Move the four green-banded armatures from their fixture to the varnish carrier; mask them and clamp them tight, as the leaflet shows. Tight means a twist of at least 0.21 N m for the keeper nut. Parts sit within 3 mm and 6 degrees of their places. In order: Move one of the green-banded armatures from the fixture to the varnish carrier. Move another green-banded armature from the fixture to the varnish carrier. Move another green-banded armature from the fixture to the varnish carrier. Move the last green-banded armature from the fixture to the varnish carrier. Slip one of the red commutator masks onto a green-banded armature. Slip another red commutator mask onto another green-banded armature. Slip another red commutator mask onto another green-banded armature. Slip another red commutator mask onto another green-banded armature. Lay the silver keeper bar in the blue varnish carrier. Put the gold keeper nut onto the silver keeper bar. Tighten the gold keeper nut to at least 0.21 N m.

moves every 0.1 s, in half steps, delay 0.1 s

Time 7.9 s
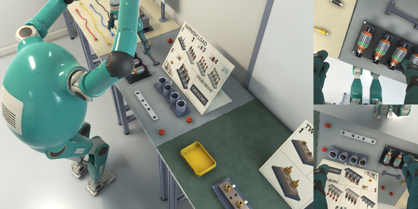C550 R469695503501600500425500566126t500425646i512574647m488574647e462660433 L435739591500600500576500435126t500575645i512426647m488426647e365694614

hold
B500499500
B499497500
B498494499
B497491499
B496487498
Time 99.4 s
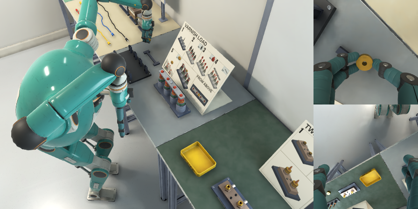C550 R463695404500600500500500600126t500425646i512574647m488574647e405660363 L474769612499600498538502592021t500519645i512481646m488481646e401695616

L536462394500488500500
L536464391499488499500
L534468391497490500500
L535470390497490500500
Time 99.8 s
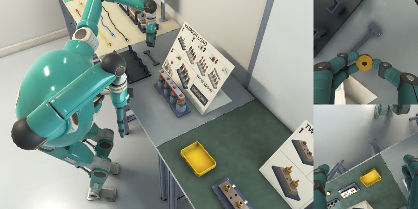C550 R463695404501600500500500600126t500425646i512574647m488574647e405660363 L481760589500600498530502595021t500519645i512481646m488481646e410694615

L536470391500488500500
L535470390500488500500
L534474391499488499500
L534476389499488499500e584474457
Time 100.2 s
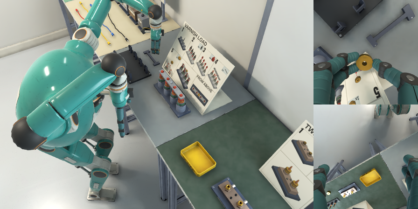C550 R463695404501600500500500600126t500425646i512574647m488574647e405660363 L488755568500600498523502597021t500519645i512481646m488481646e426690611

L535476387497488500500e584470448
L535478390499490499500e583474441
L534480389499490499500e578478437
L534482389499488499500e576478429
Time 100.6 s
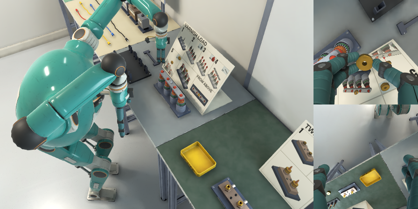C550 R463695404501600500500500600126t500425646i512574647m488574647e405660363 L496749540501600498513502599021t500519645i512481646m488481646e445684599

L532482387499488499500e571476419
L531482391499490499500
L529484404500490500500
L525486420500492500500
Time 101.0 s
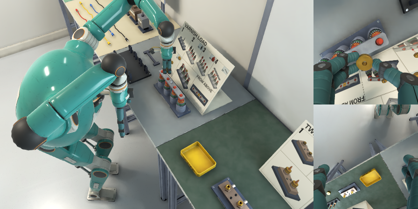C550 R463695404500600500500500600126t500425646i512574647m488574647e406660363 L502746519501600498506502600021t500519645i512481646m488481646e460680582

L516492442499494499500
L510494465
L504496484
hold
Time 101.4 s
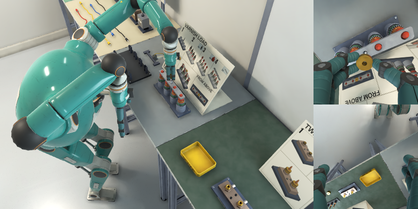C550 R463695404501600500500500600126t500425646i512574647m488574647e406660363 L506743505502600498501502600021t500519645i512481646m488481646e467678570

hold
L501510501499486501500
L503520503499474504500
L501524504500474503500
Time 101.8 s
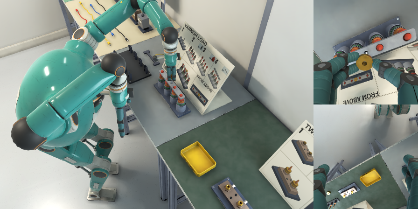C550 R463695404501600500500500600126t500425646i512574647m488574647e405660363 L506744505502600498497502600021t500519645i512481646m488481646e467678570

L501524501499480501500
L500520500499490501500
L500516500
L500510500
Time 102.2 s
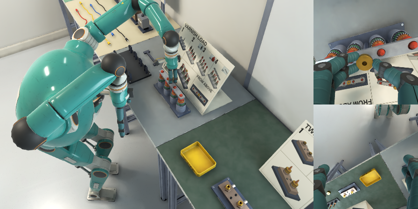C550 R463695404501600500500500600126t500425646i512574647m488574647e405660363 L507749505500600497482503598021t500519645i512481646m488481646e468680570

hold
hold
hold
L500506500
L500512500
